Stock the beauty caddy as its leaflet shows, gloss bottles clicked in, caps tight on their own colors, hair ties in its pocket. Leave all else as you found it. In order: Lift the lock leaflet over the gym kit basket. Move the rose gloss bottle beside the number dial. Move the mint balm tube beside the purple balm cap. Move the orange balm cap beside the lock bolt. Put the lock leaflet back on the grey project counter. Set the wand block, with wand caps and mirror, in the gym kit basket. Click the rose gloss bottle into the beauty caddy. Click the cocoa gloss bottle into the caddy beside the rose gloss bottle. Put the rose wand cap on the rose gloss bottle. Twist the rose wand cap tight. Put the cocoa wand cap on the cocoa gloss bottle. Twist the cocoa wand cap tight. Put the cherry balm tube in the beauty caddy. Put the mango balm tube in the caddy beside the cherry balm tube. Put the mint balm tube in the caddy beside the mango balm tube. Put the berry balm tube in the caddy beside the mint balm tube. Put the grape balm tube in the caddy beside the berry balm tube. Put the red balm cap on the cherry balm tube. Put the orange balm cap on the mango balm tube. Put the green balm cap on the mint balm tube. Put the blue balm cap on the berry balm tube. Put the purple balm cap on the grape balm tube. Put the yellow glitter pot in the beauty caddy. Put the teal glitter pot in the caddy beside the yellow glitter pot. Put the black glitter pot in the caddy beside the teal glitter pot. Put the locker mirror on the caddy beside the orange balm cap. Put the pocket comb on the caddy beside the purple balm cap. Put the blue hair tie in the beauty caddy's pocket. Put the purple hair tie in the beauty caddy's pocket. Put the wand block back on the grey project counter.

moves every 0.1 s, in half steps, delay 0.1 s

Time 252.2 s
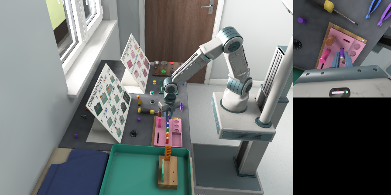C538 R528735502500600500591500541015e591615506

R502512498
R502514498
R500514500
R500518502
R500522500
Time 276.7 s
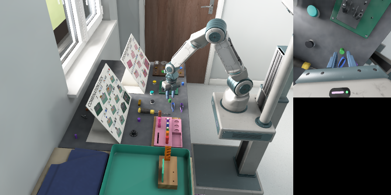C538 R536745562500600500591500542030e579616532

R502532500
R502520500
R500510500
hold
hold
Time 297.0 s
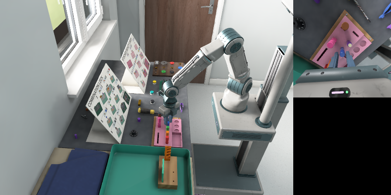C538 R526730493500600500577500564024e592614505

R455448524
R432478538
R414504547
R405516551
R402520552
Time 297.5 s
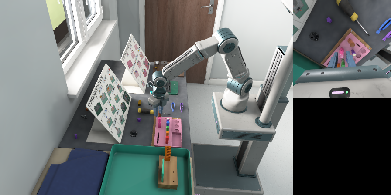C538 R508724503500600500577500564027e582619508

R405522551500500500503
R411520548
R423520542500500502500
R450524527
R475524514e476524497
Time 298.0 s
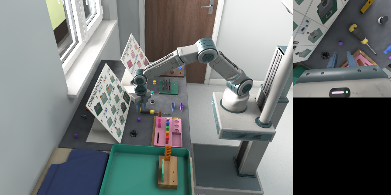C538 R488730514501600500577499564030e567630511

R491516502
hold
hold
hold
R499514504
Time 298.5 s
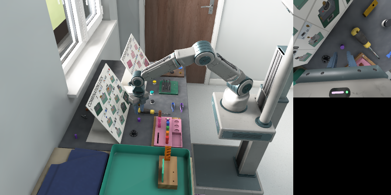C538 R486732514500600500577500564030e564633510

R499530506
R499550506
R500562502
R500562500
R500548500
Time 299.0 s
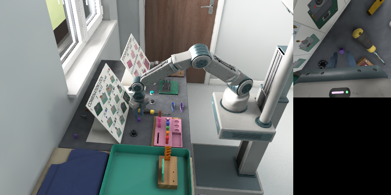C538 R486744515500600500577500564030e560637510

R500532500
R500520500
hold
hold
hold
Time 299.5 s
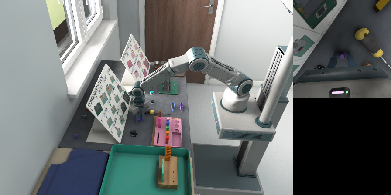C538 R486750515500600500577500564030e558641510

R500500500500500500470
hold
hold
hold
R500492500
R500478500
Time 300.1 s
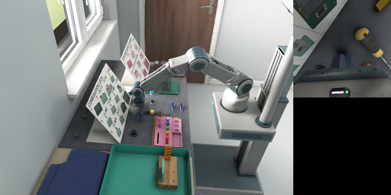C538 R486750515500600500577500564017e558641510

R500456500
R502432500
R513416496
R530414492
R554430484
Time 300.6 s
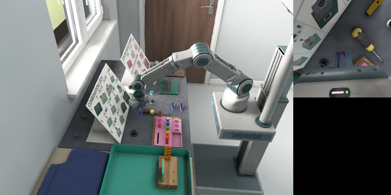C538 R486737515500600500577500564017e563634511

R578452476
R593468471
R599476470
R599478470
R597480470
